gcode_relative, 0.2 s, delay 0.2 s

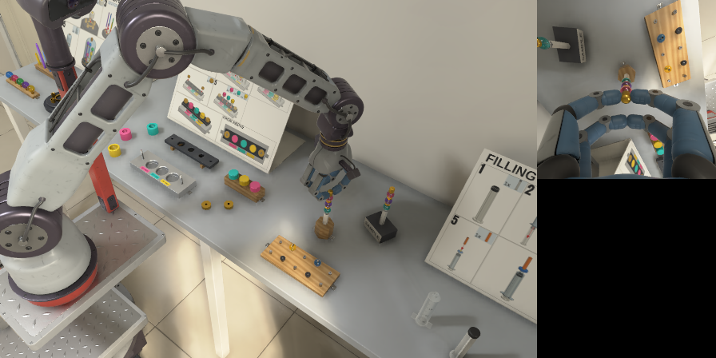R 636 508 939, 0 0 -100, -35 -94 0, 9, tips 18 -13 131, 18 12 131, -18 7 128, -18 -7 128. Camera 965 -155 1697, -43 57 -71, 79 62 2

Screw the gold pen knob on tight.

G91 G1 X-0.7 Y-2.3 Z0.1 A0.0 B0.0 C8.2 S13.2
M100 (thumb) 0.0 -2.4 0.2
M100 (index) 0.0 2.5 0.3
M100 (middle) 0.0 2.4 0.2
M100 (ring) 0.0 -2.4 0.3
